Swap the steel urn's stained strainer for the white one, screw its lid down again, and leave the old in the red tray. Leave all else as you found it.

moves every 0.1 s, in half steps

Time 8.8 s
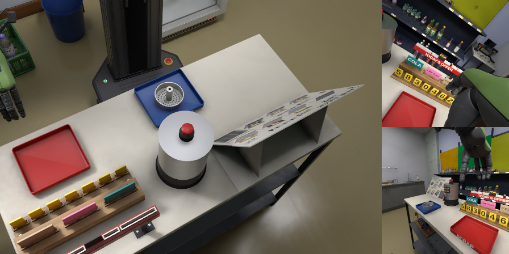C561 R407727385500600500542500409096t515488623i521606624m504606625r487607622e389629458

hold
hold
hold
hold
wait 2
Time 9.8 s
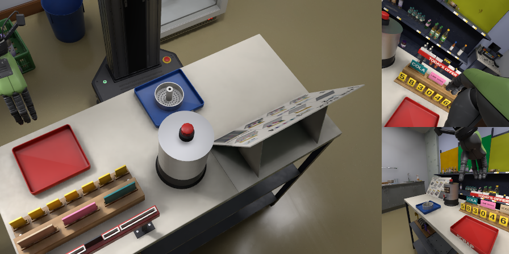C561 R417727382500600500547500412096t515488623i521606624m504606625r487607622e393629456

R506498500 B488499561
B486499568
R504498501 B486499571
B486499570
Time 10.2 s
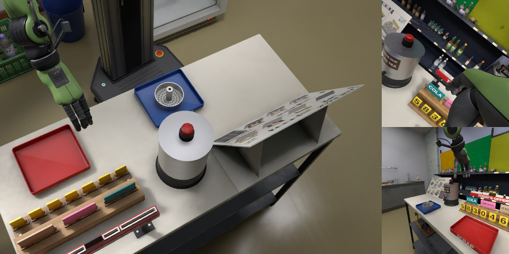C561 R450726379500600500564500423096t515488623i521606624m504606625r487607622e411628446

B487499567
B488499558
R498500500 B491500545
B494500530
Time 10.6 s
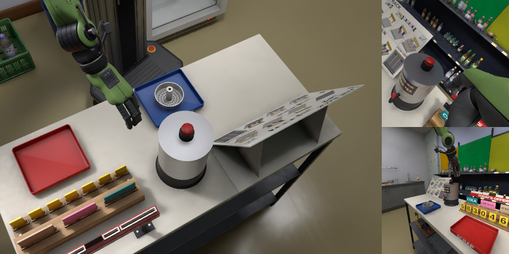C561 R476726381500600500575500434096t515488623i521606624m504606625r487607622e429628441

R496500500 B497500514
R494502499
hold
R500500500
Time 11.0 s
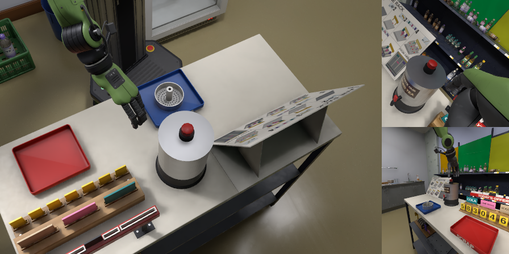C561 R478727381500600500576500435096t515488623i521606624m504606625r487607622e430629441

hold
hold
hold
hold
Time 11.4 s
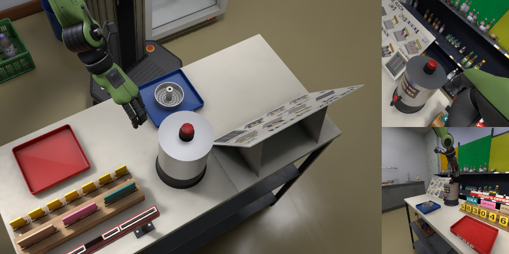C561 R478727382500600500576500435096t515488623i521606624m504606625r487607622e431629441

hold
R500506500e500508500
R500522500e500522500
R502538500e500538500
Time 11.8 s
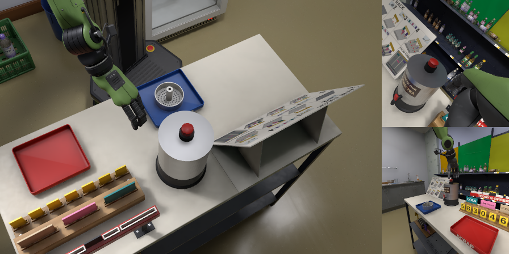C561 R478730382500600500576500435096t515488623i521606624m504606625r487607622e430631441

R502550500e504546498
R500556498e506546499
R500556498e506546499
R502552498e502546498
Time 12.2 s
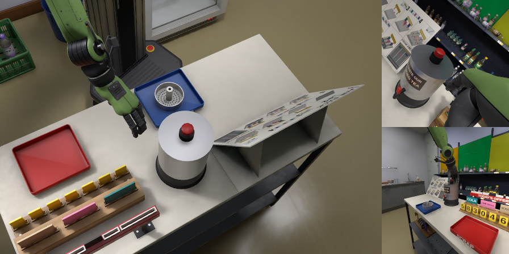C561 R478741382499600500576501435096t515488623i521606624m504606625r487607622e431641440

R502542498e498544502
R502526498e494536501
hold
hold
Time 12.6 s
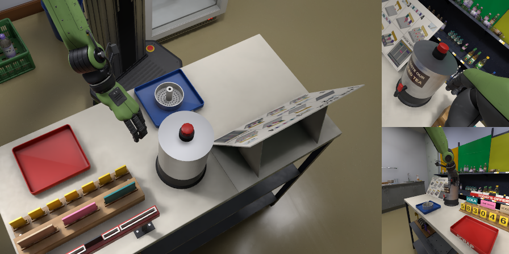C561 R478746381500600500576500435096t515488623i521606624m504606625r487607622e431648441

hold
hold
hold
Rm500499500
Ri498500500m500488501r500494501
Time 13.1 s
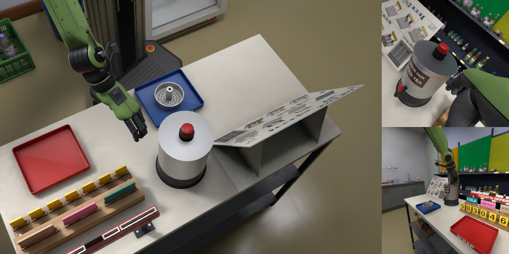C561 R478746382500600500576500435096t515488623i521606624m504605625r487606622e431648441

Ri496500500m500457488r500467498
Ri495500500m501443464r502439474
Rm502458455r502447453
Ri498500500m502482467r504473451
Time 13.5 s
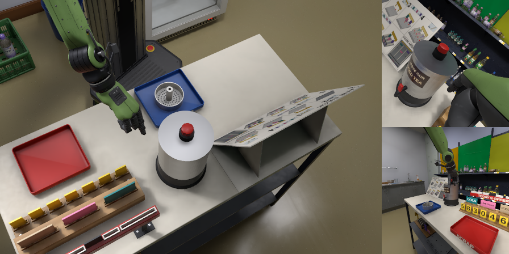C561 R478746382500600500576500435072t515488623i516604624m505546585r490542585e431648441

Rm501496487r501494475
Rm500498493
Rm500500495r500500496
R498498502498502496500t500507501i500493501m500500497r500500496
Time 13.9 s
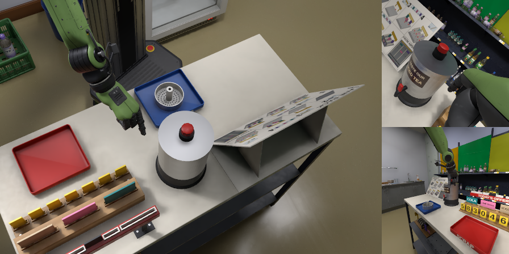C561 R478746382500600500576500435071t515488623i515605624m506543575r490540568e431648441

R493496505495508487500t500512501i500489501
R493494507494514481500t500513501i500488501
R495494509492516479500t500513500i500486500
R499492508492516479500t500513500i500486500
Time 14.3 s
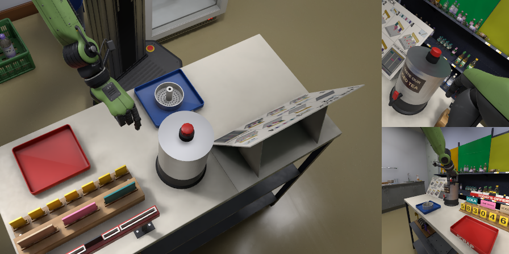C561 R477744383513599494569487428045t515505624i515587625m506544575r490540566e421651444

R505490507492516481500t500512500i500488500
R509488507490518479500t500510500i500492500m500500499r500500499
R513488508490518479500t500501500i500498500m500500499
R515484506491520477500t500505499i500493499
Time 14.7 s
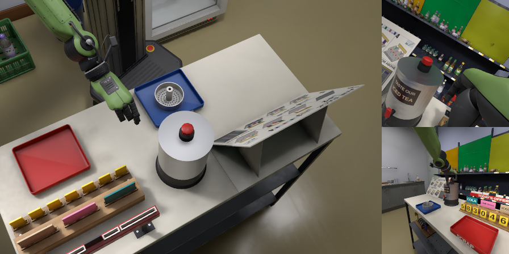C561 R480742384527595486556472422031t515514624i515578625m506544574r490540566e410659448

R520480504491524473500t501519497i502480496m500500497r500501498
R528472503489526471500t500501500i500502500m500500501r500500501
R532466502490530469500t500494501r500500501
R536462498492534467500m500500502
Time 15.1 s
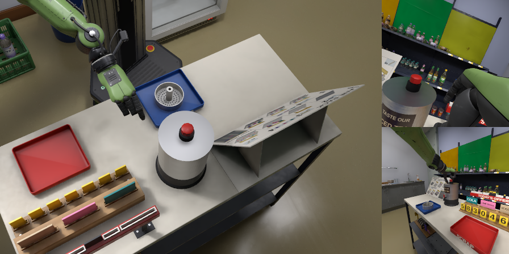C561 R487735383542586472530457415028t515517624i516577625m506543574r490540566e402674454

R539458494492538465500
R537456490496540467500
R536456488500540470500
R534460488505540472500
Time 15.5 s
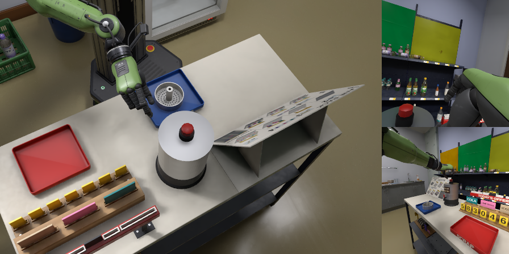C561 R494726381551574456494453412031t515515625i515578625m506543574r490540566e405697460

R532466488509536475500
R526472487511532479500
R520476488512528485500
R515482492514526487500
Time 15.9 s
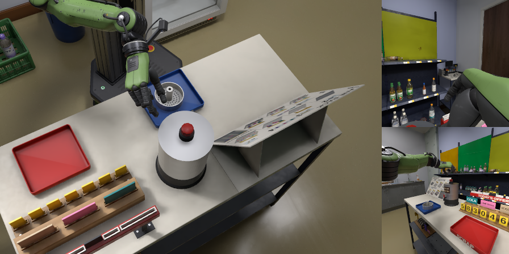C561 R499720379550571451468463413031t515515625i515578625m506543574r490540566e419714461

R513486493515522490500
R513490495515520492500
R513494495517520492500
R512496497519518492500
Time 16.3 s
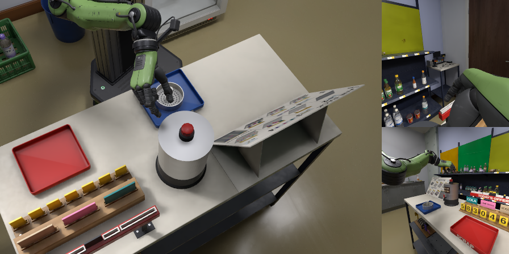C561 R502719378548574453452476415031t515515625i515578625m506543574r490540566e432719460

R514498500519518494500
R512500501521516496500
R514500504523516497500
R514500504523516497500
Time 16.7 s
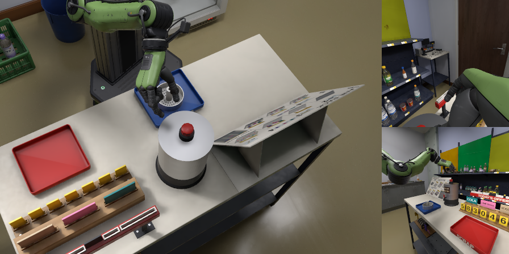C561 R505719378545579459442491419031t515515625i515578625m506543574r490540566e444720458

R511502505522514499500
R509502505518510500500
hold
R500500502502502498500
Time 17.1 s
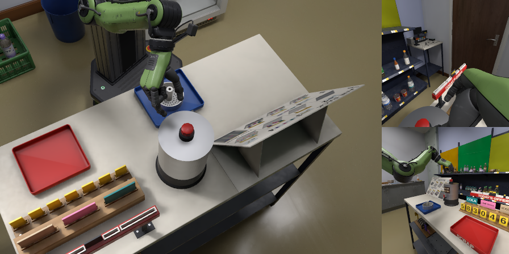C561 R507719379543583465437500422031t515515625i515578625m506543574r490540566e453719456

hold
R500500500500500500500
R509506493500496500500t500504499i500498500
R526518483500490500500t501515498i501488499m500500498r500500498
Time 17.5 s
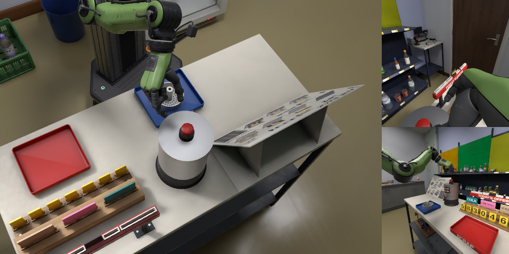C561 R508720378544583466438500421028t515518624i515577625m506543574r490540566e453719456

R537534476500486500500t500503500i500498500m500501500r501500500
R541546475500484500500t501513498i501488498m500500498r500500499
R535554478500486500500t499494501i499504501m500500501r500500501
R526556485500488500500
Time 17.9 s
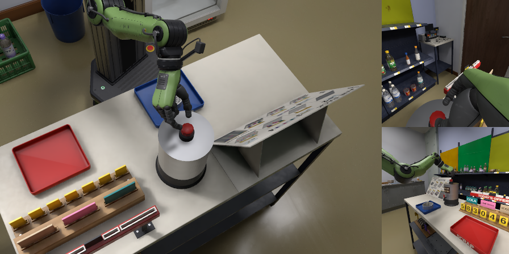C561 R516731373547583471447500415019t516524624i516571625m506544573r490540565e458721458

R515552490498490500500
R509538495
R504524496500496500500
hold
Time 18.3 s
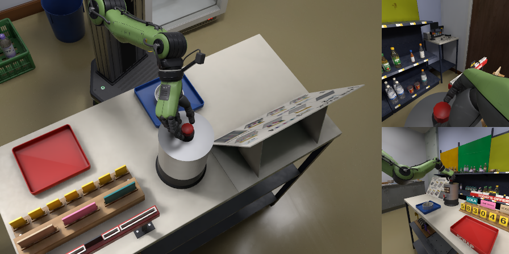C561 R518738372548583473451500413026t515518624i515575626m506544574r490540566e459723459

R502502500
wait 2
Rt500506500i500494500
hold
Rt500506500i500494500
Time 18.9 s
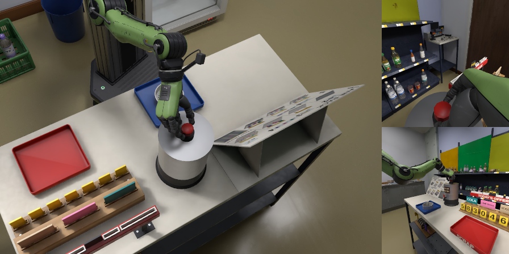C561 R518738372548583473451500413020t515523624i515571626m506544574r490540566e459723460

Rt500505500i500494500
Rt500500499i500498500
Rt501506499i501492498m500500499r500500499
Rt501512497i502486496m500500497r500500497
Rt501517496i502482495
R502498500505494511500i502484495m500500497r500500497
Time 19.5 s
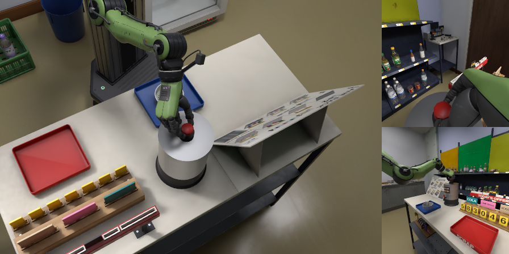C561 R518738372548583473451500413015t515526624i515567625m506544572r490540563e459723460

R506496497514482532500t501517495i502483495m500500497r500500497
R509494495522460553500m500500497
R513494495522436569500m500500497r500500497
R512496497514418572500
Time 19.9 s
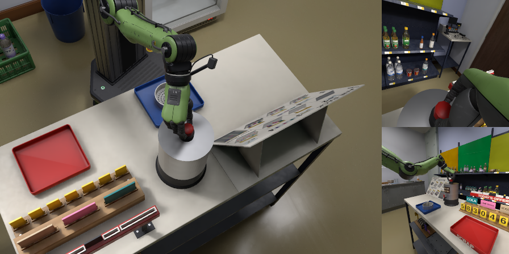C561 R518738372521598494476499403015t516526624i515567625m506544568r490540560e470715454

R510498501502408569500m500500497r500501497
R509498505490404565500
R507500509481402562500t500516496i503482495m500500497r500501498
R505502511469404561500
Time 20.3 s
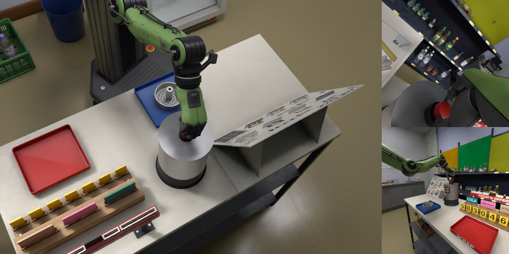C561 R519738372477596488544499410014t516527624i515568625m506544565r490541557e475713454

R502504514455408557500
R500506514448418548500t499516496m500501499r500502499
R499506512449434538500
R497504510459454525500
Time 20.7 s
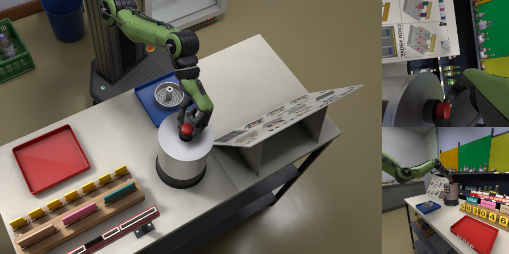C561 R519738373466572440587500451015t516527624i515568625m506545563r490543556e465724462

R497502506479478512500
hold
hold
R500498500502502498500t498512497i502485496
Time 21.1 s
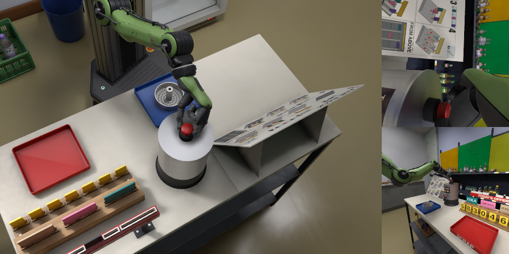C561 R519738373469564430591500460015t516527624i515568626m506545563r490543556e462727464

R500496498511510495500t500505499i501494499
R500494496528530483500t500499500i500501500
R501494490544552471500t500498500i500502500
R499494488551572458500t500497500i500503500
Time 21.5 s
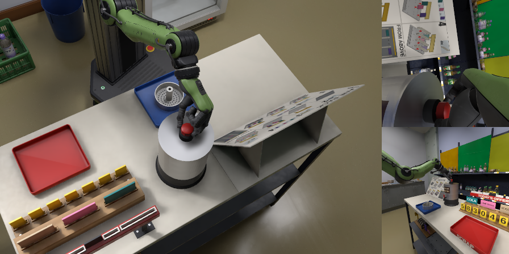C561 R519738372465580451581499441017t516525624i515570626m506545563r490543556e469721460

R497494490548586447500t501496500i500504500
R493494491539592442500t500496500m500499505r500498504
R491494493527594441500m500500506r500499505
R488496497515596437500m500500506r500499505
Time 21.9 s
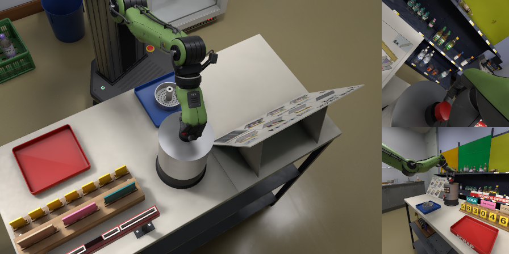C561 R519738372486599495528499404023t516521624i515574626m506544567r490542559e475711453

R488500501503594436500t499499500m500500506r500499505
R490502503494584435500m500499505r500499505
R489502505486572434500i500499500r500499504
R491502505479554439500
